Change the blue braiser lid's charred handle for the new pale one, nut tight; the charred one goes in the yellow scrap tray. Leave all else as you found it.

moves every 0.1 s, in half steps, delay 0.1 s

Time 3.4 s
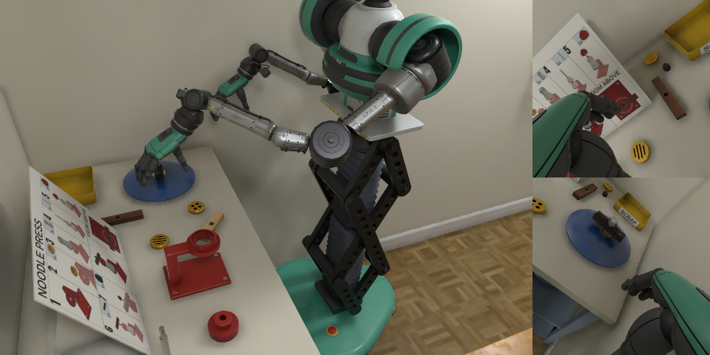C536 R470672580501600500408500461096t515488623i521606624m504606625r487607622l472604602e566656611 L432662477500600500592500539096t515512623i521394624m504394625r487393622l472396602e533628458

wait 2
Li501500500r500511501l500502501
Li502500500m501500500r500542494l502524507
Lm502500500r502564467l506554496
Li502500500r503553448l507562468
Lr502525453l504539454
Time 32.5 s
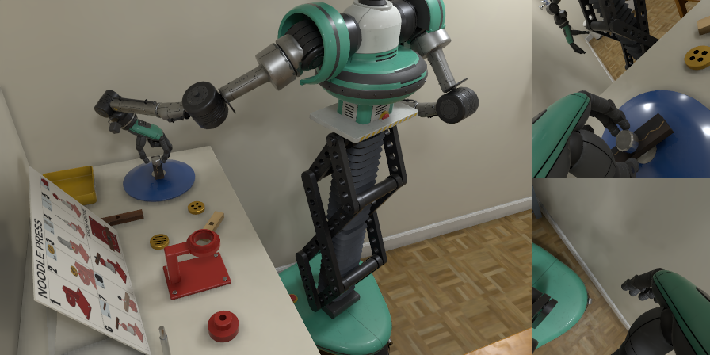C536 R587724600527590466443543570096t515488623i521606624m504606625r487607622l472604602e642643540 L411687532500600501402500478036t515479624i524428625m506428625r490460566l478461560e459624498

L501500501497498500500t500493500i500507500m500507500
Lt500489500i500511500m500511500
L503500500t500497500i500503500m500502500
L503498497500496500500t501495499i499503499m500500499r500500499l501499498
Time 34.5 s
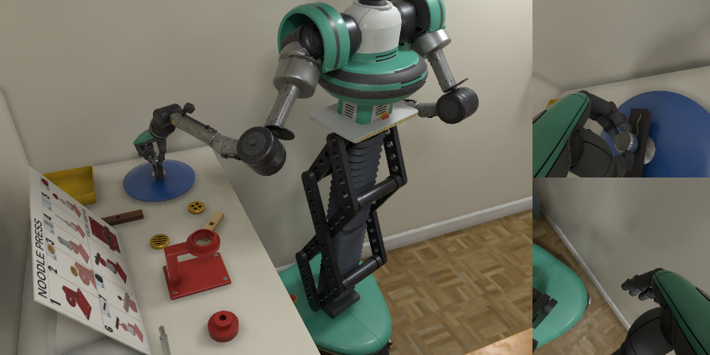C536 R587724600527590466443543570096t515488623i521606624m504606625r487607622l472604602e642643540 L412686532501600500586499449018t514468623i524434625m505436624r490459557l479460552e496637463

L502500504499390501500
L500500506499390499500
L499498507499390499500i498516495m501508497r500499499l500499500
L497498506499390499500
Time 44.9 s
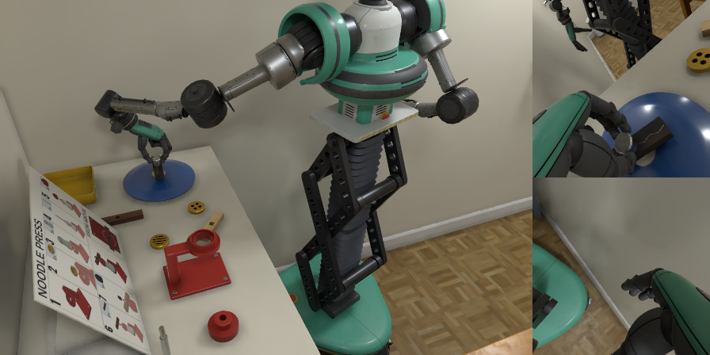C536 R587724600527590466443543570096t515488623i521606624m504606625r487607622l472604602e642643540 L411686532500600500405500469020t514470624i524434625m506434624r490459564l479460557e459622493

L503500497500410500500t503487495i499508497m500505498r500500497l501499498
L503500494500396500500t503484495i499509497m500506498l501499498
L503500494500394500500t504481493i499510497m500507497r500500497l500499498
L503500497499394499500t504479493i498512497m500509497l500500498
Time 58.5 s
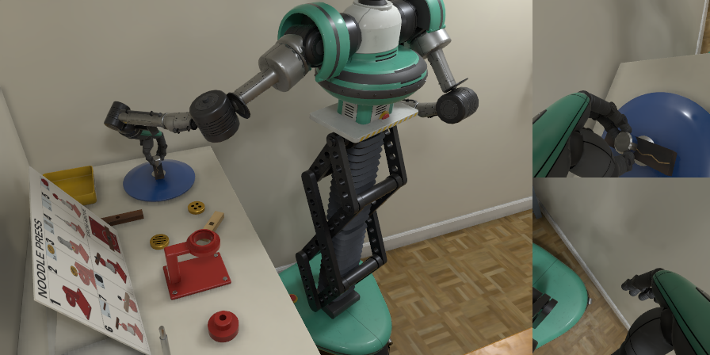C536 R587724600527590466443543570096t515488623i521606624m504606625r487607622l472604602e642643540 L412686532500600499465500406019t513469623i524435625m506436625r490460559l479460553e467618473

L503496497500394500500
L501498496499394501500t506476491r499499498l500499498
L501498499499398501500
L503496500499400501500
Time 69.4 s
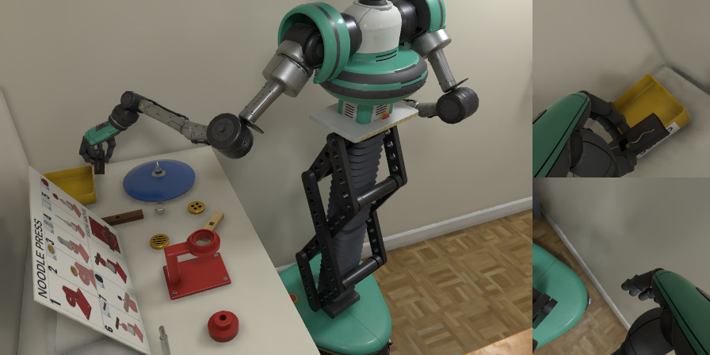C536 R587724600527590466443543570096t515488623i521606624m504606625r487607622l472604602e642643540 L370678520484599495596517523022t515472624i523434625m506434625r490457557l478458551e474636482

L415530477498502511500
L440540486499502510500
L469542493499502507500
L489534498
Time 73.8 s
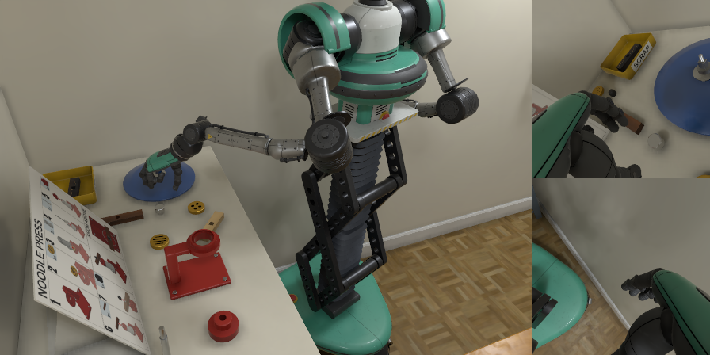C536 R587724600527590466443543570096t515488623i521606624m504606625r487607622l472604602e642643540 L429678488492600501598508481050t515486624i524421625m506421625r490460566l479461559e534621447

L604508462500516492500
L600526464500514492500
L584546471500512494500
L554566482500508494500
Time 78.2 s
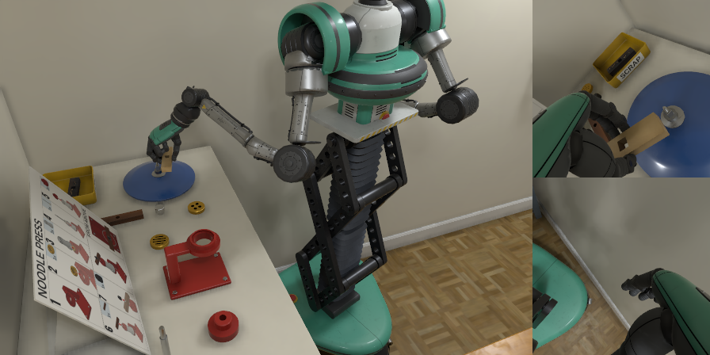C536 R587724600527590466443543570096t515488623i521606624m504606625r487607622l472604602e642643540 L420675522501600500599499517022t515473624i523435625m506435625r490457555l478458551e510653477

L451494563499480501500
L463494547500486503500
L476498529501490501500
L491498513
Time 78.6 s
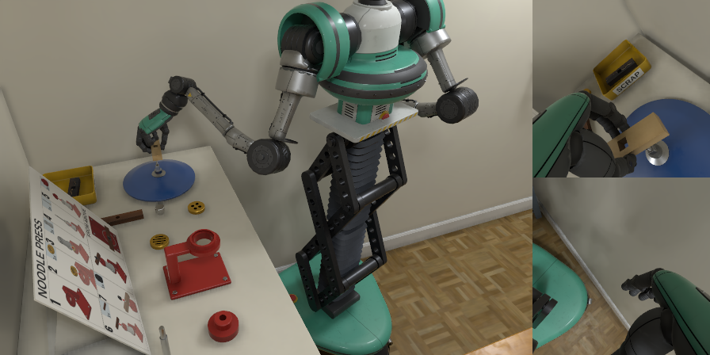C536 R587724600527590466443543570096t515488623i521606624m504606625r487607622l472604602e642643540 L412674532500600500596500528022t515473624i523435625m506435625r490457555l478458551e498654488

hold
hold
L500500500
L500508500
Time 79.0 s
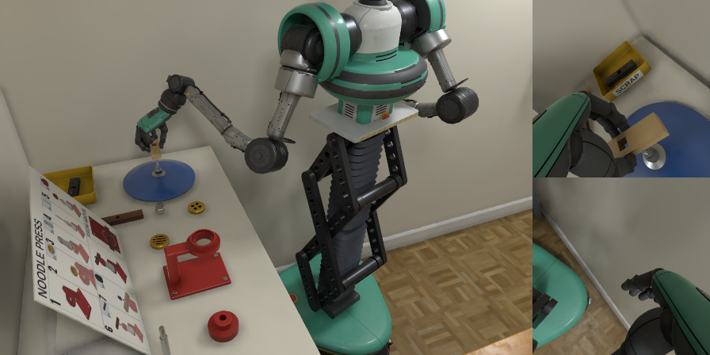C536 R587724600527590466443543570096t515488623i521606624m504606625r487607622l472604602e642643540 L412674532500600500596500529022t515473624i523435625m506435625r490457555l478458551e498654488

L499526499
L500542497
L500550497
L501548499
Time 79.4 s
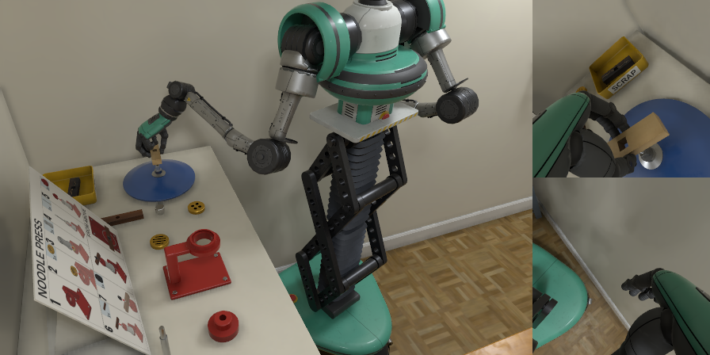C536 R587724600527590466443543570096t515488623i521606624m504606625r487607622l472604602e642643540 L411680532500600500596500528022t515473624i523435625m506435625r490457555l478458551e500655488

L501536499
L500520500
L500508500
hold
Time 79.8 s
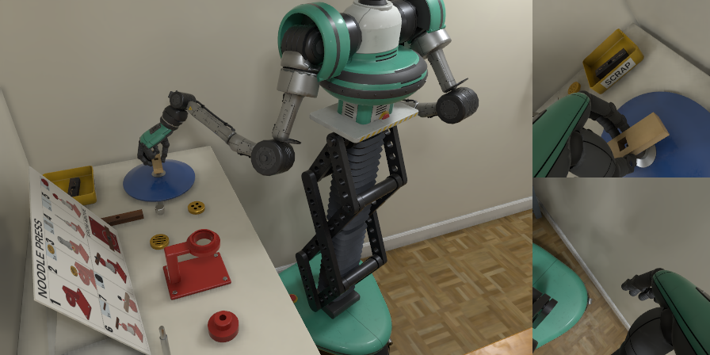C536 R587724600527590466443543570096t515488623i521606624m504606625r487607622l472604602e642643540 L411687532500600500596500529022t515473624i523435625m506435625r490457555l478458551e502656488

hold
L501500501
L501504501
L501508501
L500510500
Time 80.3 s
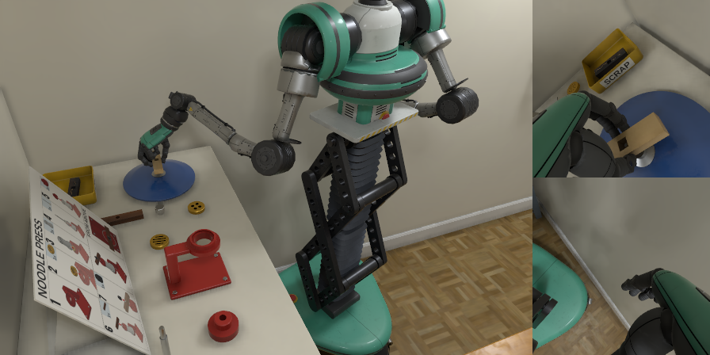C536 R587724600527590466443543570096t515488623i521606624m504606625r487607622l472604602e642643540 L412688532500600500596500528022t515473624i523435625m506435625r490457555l478458551e503656488

L500510500
L500510500
L500512500
L500512500
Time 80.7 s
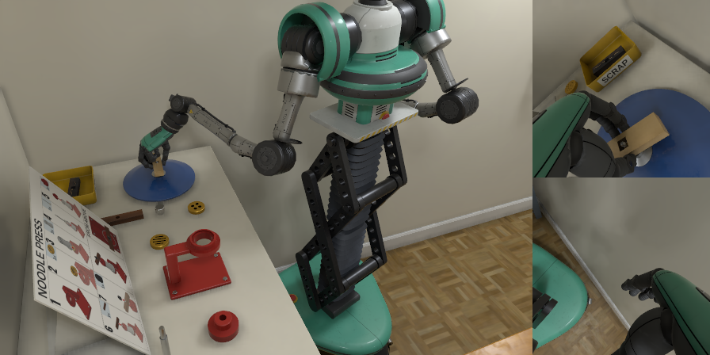C536 R587724600527590466443543570096t515488623i521606624m504606625r487607622l472604602e642643540 L412690532500600500596500528022t515473624i523435625m506435625r490457555l478458551e503656488

L500510500
L500510500
L500510500
L500512500
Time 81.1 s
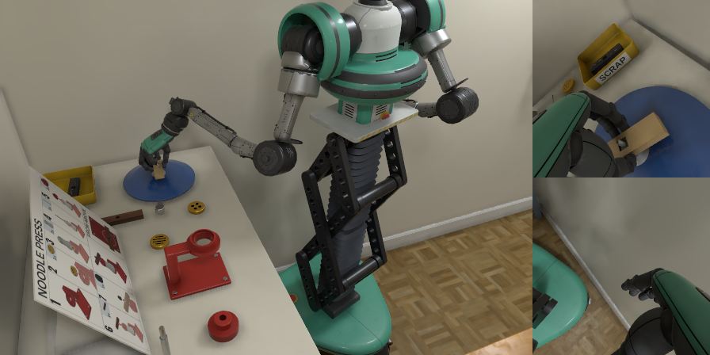C536 R587724600527590466443543570096t515488623i521606624m504606625r487607622l472604602e642643540 L412692532500600500596500528022t515473624i523436625m506435625r490457555l478458551e504656488

L501510499
L500500500
hold
hold
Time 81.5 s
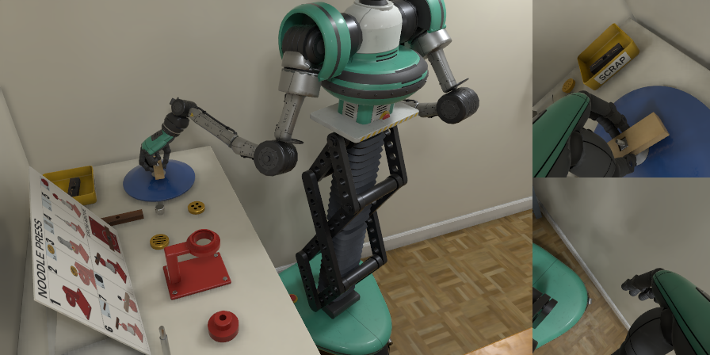C536 R588724600527590466443543570096t515488623i521606624m504606625r487607622l472604602e642643540 L412692532500600500596500528022t515473624i523436625m506435625r490457555l478458551e504656488

hold
L500500500
Lt502480494i499511497m500510496
Lt501493498i500504499m500504499
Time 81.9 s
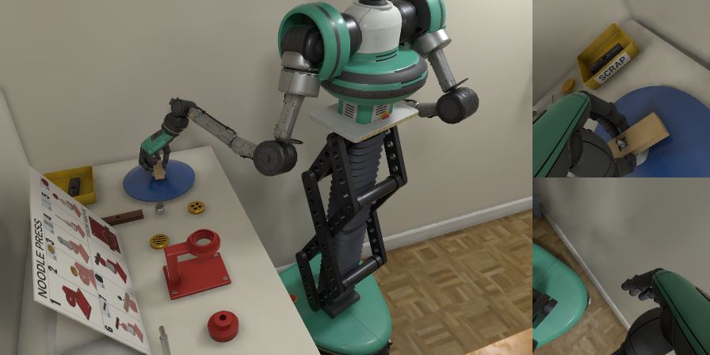C536 R587724600527590466443543570096t515488623i521606624m504606625r487607622l472604602e642643540 L412692532500600500596500528022t515473624i523436625m506435625r490457555l478458551e504656488

L500500500500498500500t500501500i500499500m500499500
L500498500t500501500
L500492500500498500500t500501500i500498500m500498500
L500478500t500501500i500498500m500498500
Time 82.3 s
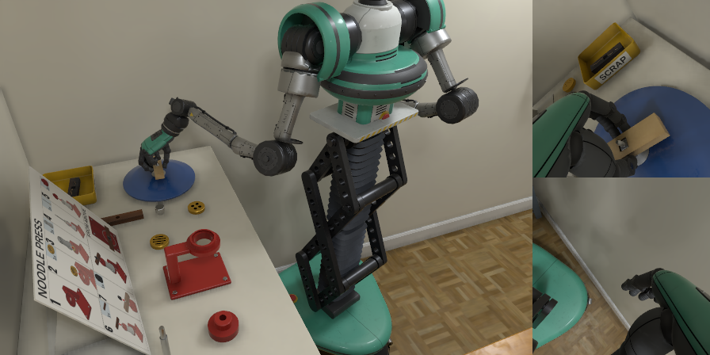C536 R587724600527590466443543570096t515488623i521606624m504606625r487607622l472604602e642643540 L412692532500600500596500529026t515475624i524434625m506434625r490457555l478458551e504656489

L499460499t500505500i500494500m500494500r500501501l500501501
L501444490500498500500t500510500i500489500m500489500r500501502
L504438474500494500500t500510500i500489500m500489500r500502506l500501504
L514460443500484500500r500501504l501502506
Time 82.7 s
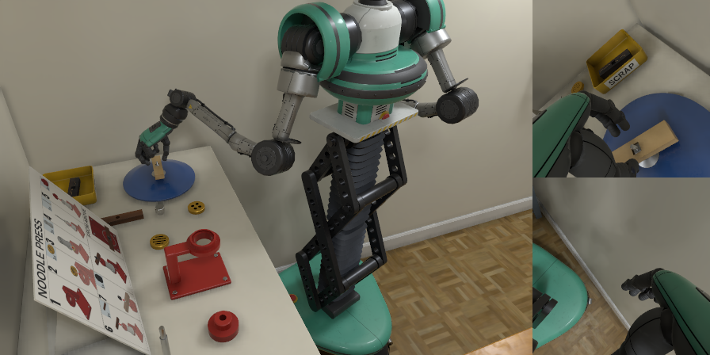C536 R587724600527590466443543570096t515488623i521606624m504606625r487607622l472604602e642643540 L412683530499600500595500531041t515482624i524426625m506426625r490458557l478459552e503656488

L520488413500472500500r500502507
L523506397499466499500l501500503
L522508396499466499500r500501504l500500502
L522512396499466499500r500500502l500500502
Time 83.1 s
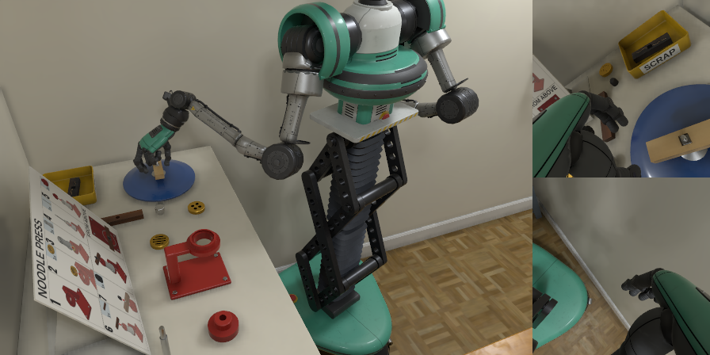C536 R587724600527590466443543570096t515488623i521606624m504606625r487607622l472604602e642643540 L416680513499600500587500549050t515486624i524421625m506421625r490460564l478460557e509656485

L522520404499468499500t500499500
L516540428499476499500r500500501
L509558457500484500500
L505558480
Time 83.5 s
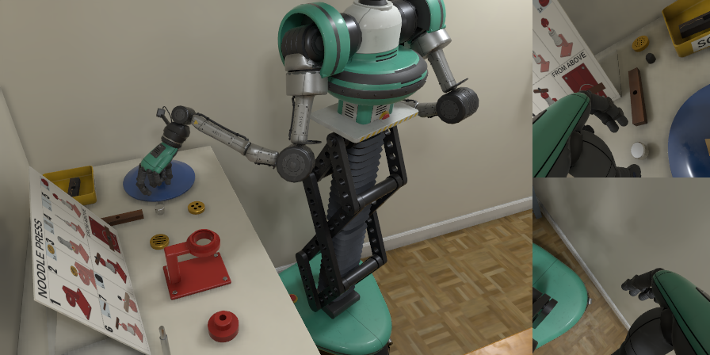C536 R587724600527590466443543570096t515488623i521606624m504606625r487607622l472604602e642643540 L420688494500600501575500566050t515486624i524421625m506421625r490460566l478460559e519656483

L503544494
L500522500
hold
hold
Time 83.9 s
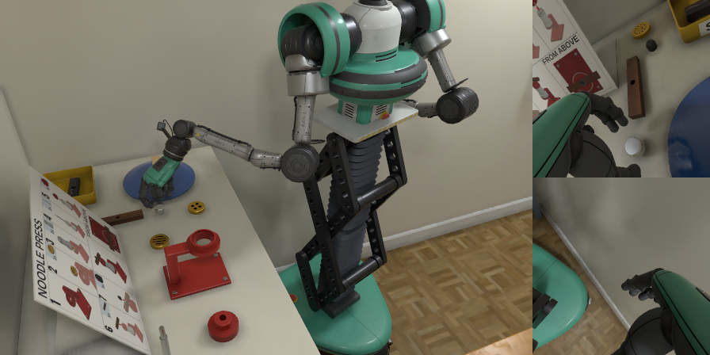C536 R587724600527590466443543570096t515488623i521606624m504606625r487607622l472604602e642643540 L420694493500600500575500567050t515486624i524421625m506421625r490460566l478460559e520657483

L501500501
L500502500t500497500i500503500m501502500
L499516499499500499500t500492500i500508500m501508500
L498530496t500488500i500512500m500512500
L498534496t500489500i500512500m500512500
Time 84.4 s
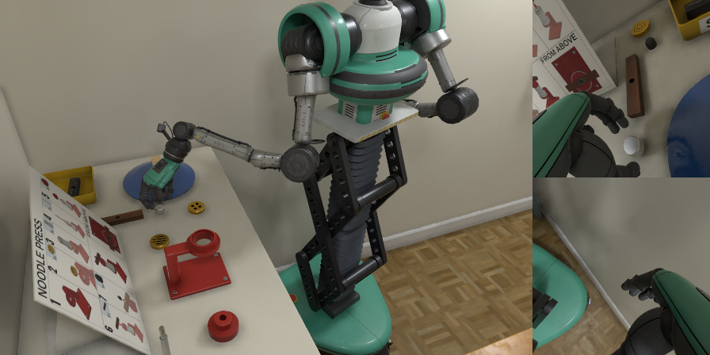C536 R587724600527590466443543570096t515488623i521606624m504606625r487607622l472604602e642643540 L420697493500600500575500567036t515479624i524428625m507427625r490460566l478460559e520657484

L501530499t500490500i500510500m500510500
L500520500t500496500i500505500m500505500
L501514501t500502500i500501500m500501500
Lt501495498i499503499m500503498r500500499
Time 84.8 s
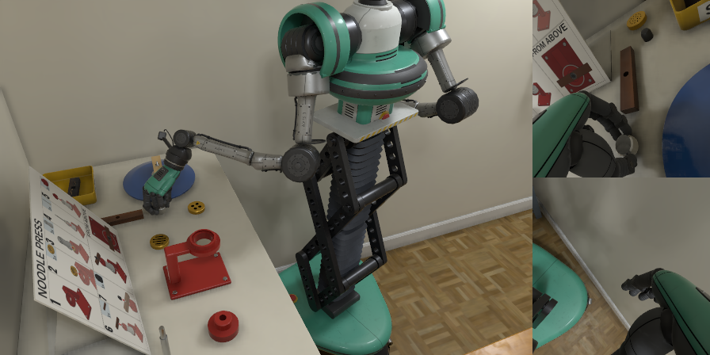C536 R587724600527590466443543570096t515488623i521606624m504606625r487607622l472604602e642643540 L420702493500600500575500567023t515474624i524436626m506435626r490460566l478460559e521657484

L500504500t501486496i499506498m500506497r500500497l501500498
Lt502481494i499509497m499509496
Lm499508497r500500497l501499497
Lt502482495i499509497m499509497r500500497
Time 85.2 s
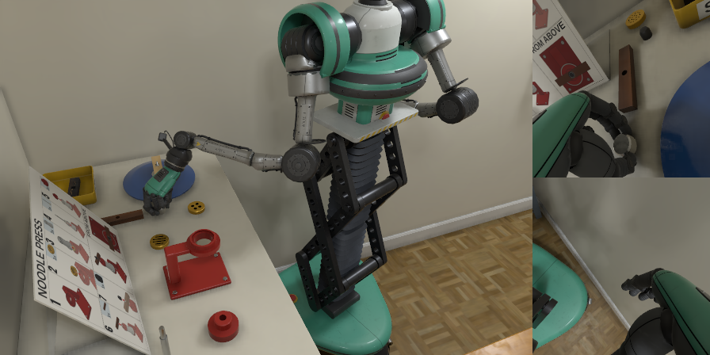C536 R587724600527590466443543570096t515488623i521606624m504606625r487607622l472604602e642643540 L420703493500600500575500567020t515472623i524437625m506436624r490460564l479460557e521657484

Ll501500498
Lr500500497l500500498
Ll500500498
L500496500
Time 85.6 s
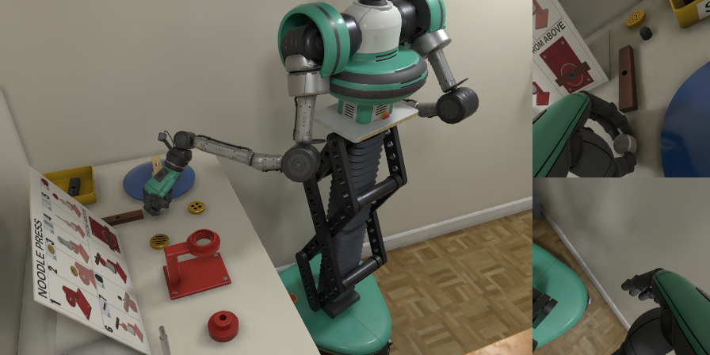C536 R587724600527590466443543570096t515488623i521606624m504606625r487607622l472604602e642643540 L420703493500600500575500567020t515472624i524437625m506436625r490460560l479460554e521657484

L500486500r500499497l500499498
L500470500
L499448501
L497430503r500499499l500499498
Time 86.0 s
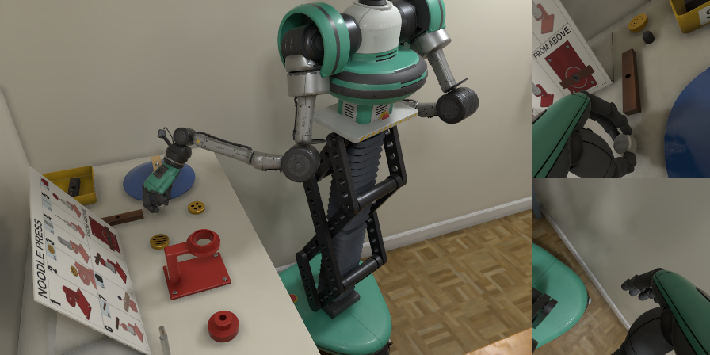C536 R587724600527590466443543570096t515488623i521606624m504606625r487607622l472604602e642643540 L420699493500600500575500567020t515471624i524437625m506436625r490459558l478459553e521657484

L495412517500504500500
L493410537500508500500
L488436567500514500500r500499499
L482468594500518500500
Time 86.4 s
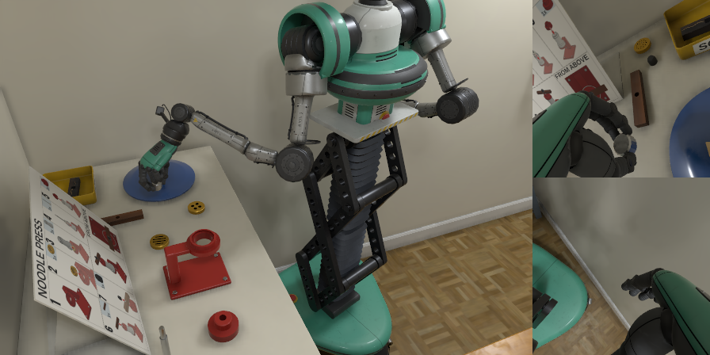C536 R587724600527590466443543570096t515488623i521606624m504606625r487607622l472604602e642643540 L419681500500600500578500562020t515471624i524437625m506436625r490458557l478458551e515657485

L478490607500522500500
L480498609500522500500
L481502599500520500500
L484500586501518499500
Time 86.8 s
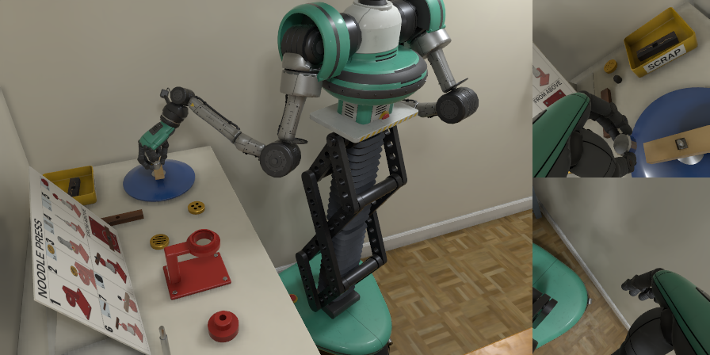C536 R587724600527590466443543570096t515488623i521606624m504606625r487607622l472604602e642643540 L415680520500600499586501551020t515471624i524437625m506436625r490458556l478458551e508658490

L489500566503514500500
L492500547501510501500
L497500524
hold
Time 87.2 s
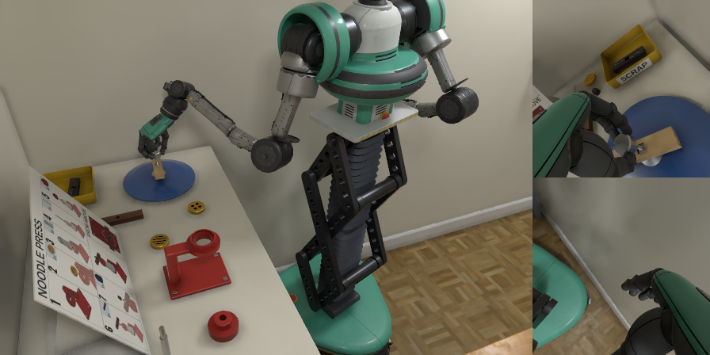C536 R587724600527590466443543570096t515488623i521606624m504606625r487607622l472604602e642643540 L412680532500600500590500543020t515471624i524437625m506436625r490458556l478458551e502658496

L500500500
L500500500
hold
L499500499500502500500
L497502497
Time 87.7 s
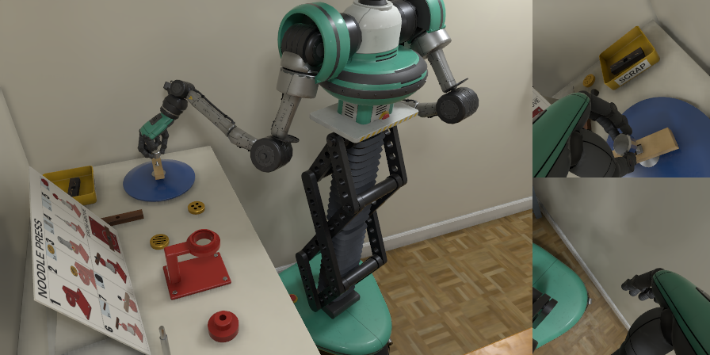C536 R587724600527590466443543570096t515488623i521606624m504606625r487607622l472604602e642643540 L412680533500600500590500543020t515471624i524437625m506436625r490458556l478458551e502658497

L499506499
L500508500501500499500
L501510499
L501510499
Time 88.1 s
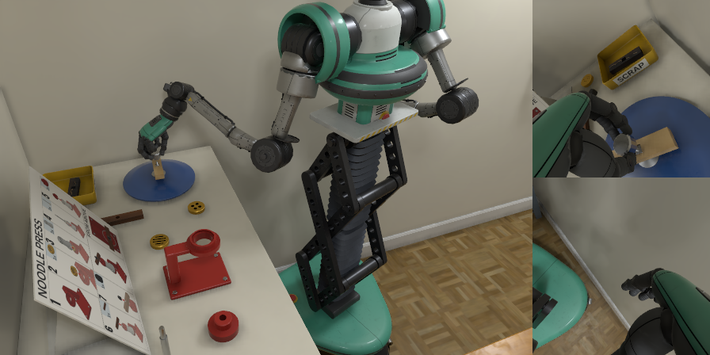C536 R587724600527590466443543570096t515488623i521606624m504606625r487607622l472604602e642643540 L412681532500600500590500543020t515471624i524437625m506436625r490458556l478458551e502658497

L500512500
L499510501
L500510500
L501510501
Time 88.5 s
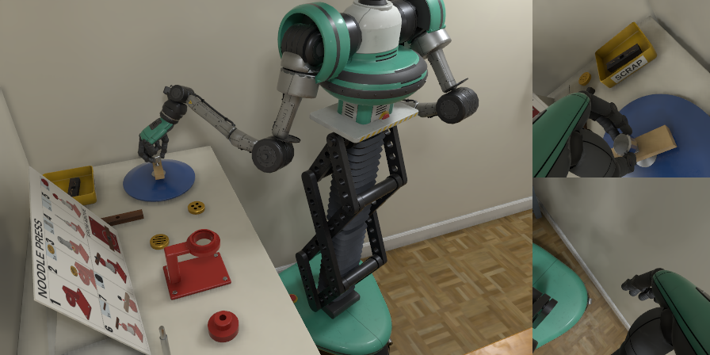C536 R587724600527590466443543570096t515488623i521606624m504606625r487607622l472604602e642643540 L412684532501600500590499543020t515471624i524437625m506436625r490458556l478458551e503658497

L501510501
L500510500
L500510500
L501510501
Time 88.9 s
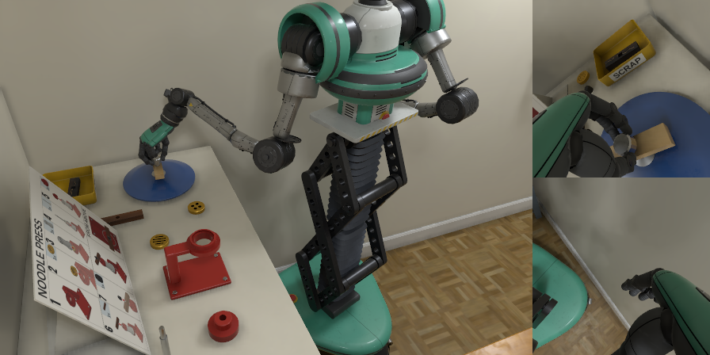C536 R587724600527590466443543570096t515488623i521606624m504606625r487607622l472604602e642643540 L412686532500600500590499543019t515471624i524437625m506436625r490458556l478458551e504659497

L500498500
L500498500
hold
hold
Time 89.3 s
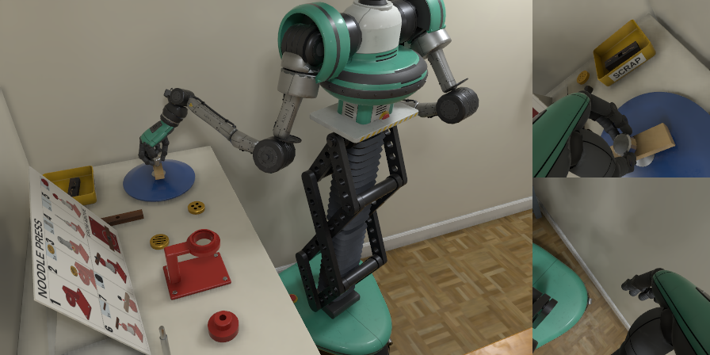C536 R587724600527590466443543570096t515488623i521606624m504606625r487607622l472604602e642643540 L412686532500600500590499543019t515471624i524437625m505436625r490458556l478458551e504659497

hold
L500500500500502500500t502479493i498510497m500510496r499499500
L501500501500508500500t503476491i497512496m500512495
L501500501499516501500t503475491
L503500500500526500500t503474491i497514496m500513495
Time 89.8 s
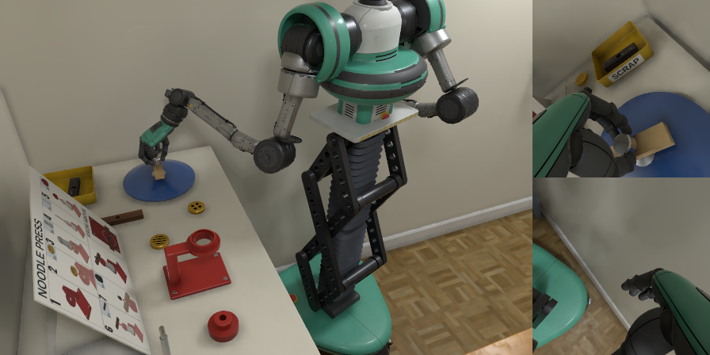C536 R587724600527590466443543570096t515488623i521606624m504606625r487607622l472604602e642643540 L412686532500600500592500539019t515471623i524437625m505436625r490457556l478458551e504659496

L503500500501538501500
L503502500501566501500
L504502498501592499500
L503502497501606499500
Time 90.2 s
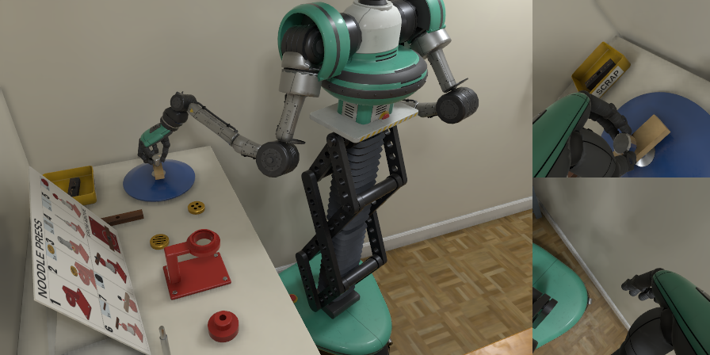C536 R587724600527590466443543570096t515488623i521606624m504606625r487607622l472604602e642643540 L412686532500600500600500503019t516470624i524436626m505436625r489457556l478458551e506656488

L503504494503608500500
L503502494503608500500t501476491i498516494m500514494
L501502496501608499500
L501502496501608499500
